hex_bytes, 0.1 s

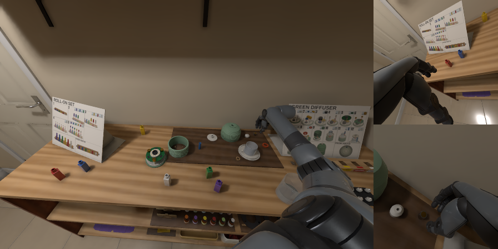R 480 542 642, 1 100 -1, 9 1 100, 32, tips 17 22 123, 26 71 124, 6 71 124, -13 40 67. L -547 320 72, -1 100 -1, 43 0 -90, 96, tips 17 13 122, 29 -106 123, 6 -107 125, -18 -107 121. Base. Head -25 38. Camera 612, 0 62 79, 100 0 0

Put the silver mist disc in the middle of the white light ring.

82081084D800800800A90800800800800800800800800800800800800800800800800800800000800800800800800800800800800800800800800800800800800
